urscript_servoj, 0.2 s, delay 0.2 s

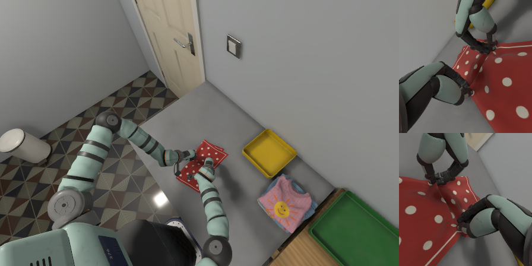R joints 85 5 -92 54 68 -43 59, 546 154 14, 2 1 -100, 77 63 3, 0, tips 13 35 103, 19 44 105, 4 45 104. L joints 90 62 -122 110 26 -49 128, 505 245 14, 8 0 -100, -99 7 -8, 0, tips 13 -40 101, 14 -48 105, 4 -40 102. Torso joints 253. Base. Camera 394 -127 983, 22 43 -88, 78 -61 -11
servoj([1.4826, 0.0847, -1.6065, 0.9474, 1.1887, -0.7451, 1.0244]) # right
rq_move(255) # right
set_thumb([0.013, 0.035, 0.103]) # right
set_index([0.019, 0.044, 0.105]) # right
set_middle([0.004, 0.045, 0.104]) # right
servoj([1.5661, 1.0897, -2.1264, 1.9170, 0.4614, -0.8515, 2.2327]) # left
rq_move(255) # left
set_thumb([0.013, -0.040, 0.101]) # left
set_index([0.014, -0.048, 0.105]) # left
set_middle([0.004, -0.040, 0.102]) # left
set_torso([0.253])
set_base([0.000, 0.000, 0.0000])

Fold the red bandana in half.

servoj([1.5059, 0.1114, -1.5929, 0.9958, 1.2005, -0.7803, 1.0471]) # right
set_thumb([0.016, 0.059, 0.091]) # right
set_index([0.016, 0.029, 0.097]) # right
set_middle([0.004, 0.038, 0.100]) # right
servoj([1.6085, 1.1183, -2.1330, 1.9546, 0.5023, -0.8561, 2.2044]) # left
set_thumb([0.016, -0.058, 0.092]) # left
set_index([0.016, -0.030, 0.098]) # left
set_middle([0.004, -0.038, 0.101]) # left
